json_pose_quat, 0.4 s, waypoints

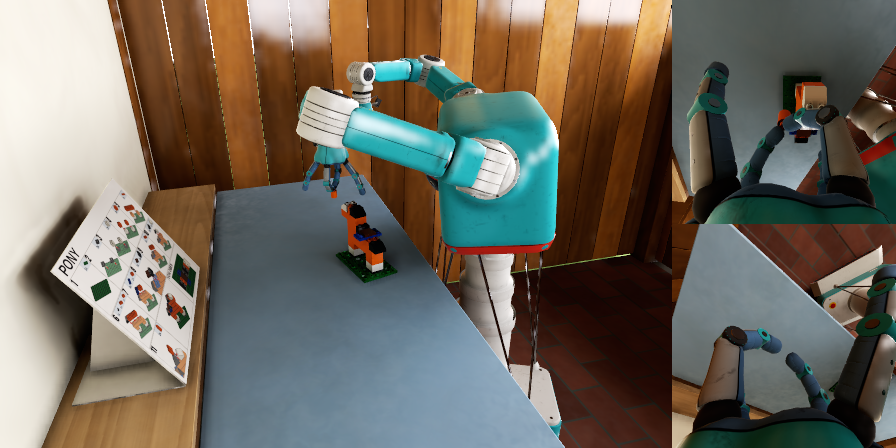R 396 -345 199, 1 0 -100, -29 96 0, 11, tips 0 -13 111, 96 0 108, 0 12 111, -92 0 112. L 401 87 196, 1 0 -100, -11 -99 0, 4, tips 0 8 112, 76 0 122, 0 -9 112, -76 0 122. Base. Camera 126 1216 651, 21 -88 -43, -98 -21 -5
{"right": {"position": [0.396, -0.345, 0.199], "rotation": [0.002, -0.147, 0.989, -0.002], "gripper": 0.011, "thumb": [0.000, -0.013, 0.111], "index": [0.096, 0.000, 0.108], "middle": [0.000, 0.012, 0.111], "ring": [-0.092, 0.000, 0.112]}, "left": {"position": [0.401, 0.087, 0.196], "rotation": [0.001, 0.999, -0.053, 0.003], "gripper": 0.004, "thumb": [0.000, 0.008, 0.112], "index": [0.076, 0.000, 0.122], "middle": [0.000, -0.009, 0.112], "ring": [-0.076, 0.000, 0.122]}, "base": [0.000, 0.000, 0.000]}

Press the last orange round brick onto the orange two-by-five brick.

{"right": {"position": [0.396, -0.344, 0.200], "rotation": [0.005, -0.141, 0.990, -0.003], "gripper": 0.012, "middle": [0.000, 0.013, 0.111], "ring": [-0.095, 0.000, 0.109]}, "left": {"position": [0.335, 0.058, 0.180], "rotation": [-0.001, 0.999, -0.044, 0.001], "gripper": 0.000, "thumb": [0.000, -0.001, 0.105], "middle": [0.000, 0.006, 0.101], "ring": [-0.075, 0.000, 0.122]}, "base": [-0.001, 0.000, 0.000]}
